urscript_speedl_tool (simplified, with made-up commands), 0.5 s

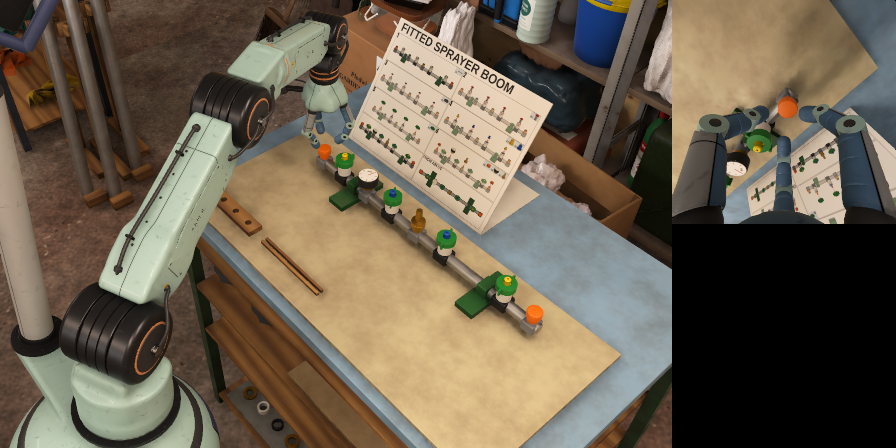R -22 993 1249, 0 100 0, 64 0 77, 40, tips 0 -28 146, 24 14 146, -24 14 146. Base. Camera 1104, 0 71 70, 100 0 0

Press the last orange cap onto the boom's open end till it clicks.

speedl(in_tool([-0.164, -0.168, -0.111, 0.00, 0.00, 0.00]), a=5)
rq_move(148)
set_thumb([0.000, -0.020, 0.000])
set_index([0.016, 0.009, 0.000])
set_middle([-0.017, 0.010, 0.000])
set_base([0.000, 0.000, 0.000])
